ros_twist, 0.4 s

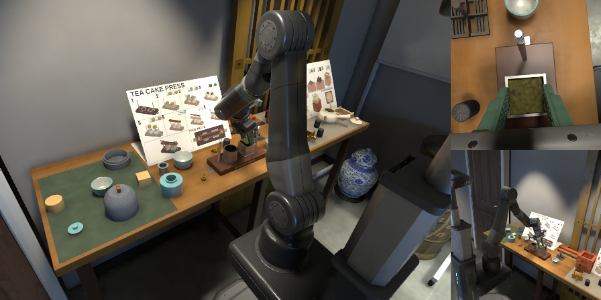R 467 -185 892, 1 -39 -92, -100 -2 0, 41. Base. Camera -210 476 1472, 64 -52 -56, -59 -81 7

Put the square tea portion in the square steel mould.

twist: {linear: {x: 0.000, y: 0.000, z: 0.000}, angular: {x: 0.00, y: 0.00, z: 0.00}}
gripper: {position: 0.051}
cmd_vel: {linear: {x: 0.000, y: 0.000}, angular: {z: 0.000}}
